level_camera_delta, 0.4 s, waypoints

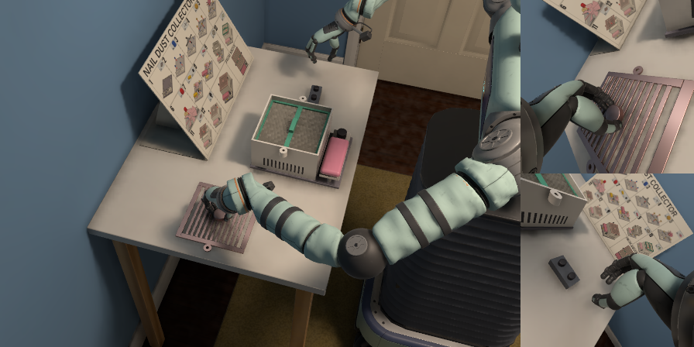R 180 1069 1260, 0 100 0, -100 0 -2, 30, tips 13 18 104, 20 60 105, 5 60 105. L -89 1149 791, 0 100 0, 75 0 -66, 28, tips 13 -19 105, 20 -59 106, 6 -59 105. Base. Camera 1166, 1 78 62, 100 -1 0

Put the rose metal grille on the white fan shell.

R500500500500500500501t500500500i500500500m500500500 L500500500500500500483t500491498i500504500m500504499 B500500500
